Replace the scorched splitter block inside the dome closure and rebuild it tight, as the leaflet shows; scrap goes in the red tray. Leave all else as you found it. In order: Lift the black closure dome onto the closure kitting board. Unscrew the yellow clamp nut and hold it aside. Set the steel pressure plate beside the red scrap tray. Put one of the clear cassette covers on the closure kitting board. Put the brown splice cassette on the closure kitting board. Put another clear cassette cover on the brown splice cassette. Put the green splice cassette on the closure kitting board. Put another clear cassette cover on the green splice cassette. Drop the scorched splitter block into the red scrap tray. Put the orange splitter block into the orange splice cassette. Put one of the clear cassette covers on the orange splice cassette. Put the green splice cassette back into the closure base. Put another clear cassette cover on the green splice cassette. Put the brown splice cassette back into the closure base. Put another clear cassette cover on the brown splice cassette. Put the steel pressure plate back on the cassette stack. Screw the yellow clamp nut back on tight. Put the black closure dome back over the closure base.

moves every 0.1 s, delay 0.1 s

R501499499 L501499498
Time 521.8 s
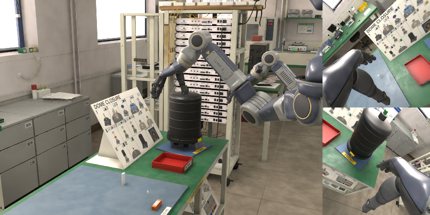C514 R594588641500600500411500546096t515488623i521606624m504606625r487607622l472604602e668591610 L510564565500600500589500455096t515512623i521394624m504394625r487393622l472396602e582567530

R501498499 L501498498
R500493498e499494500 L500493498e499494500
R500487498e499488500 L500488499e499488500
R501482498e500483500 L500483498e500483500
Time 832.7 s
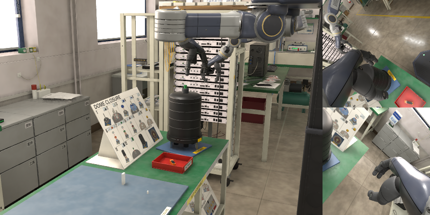C514 R568574706500600500405500531040t514519624i524574626m507575626r490540566l478539560e666498684 L536546600500600500426500433081t515501624i524406626m506405625r490460566l479461560e508500508

hold
hold
hold
hold
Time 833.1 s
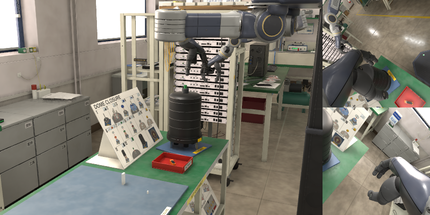C514 R568574706500600500405500531040t514519624i524574626m507575626r490540566l478539560e666498684 L536546600500600500426500433081t515501624i524406626m506405625r490460566l479461560e508500508

hold
hold
hold
hold
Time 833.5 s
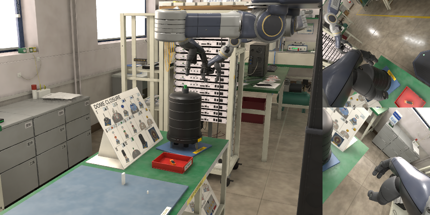C514 R568574706500600500405500531040t514519624i524574626m507575626r490540566l478539560e666498684 L536546600500600500426500433081t515501624i524406626m506405625r490460566l479461560e508500508

done
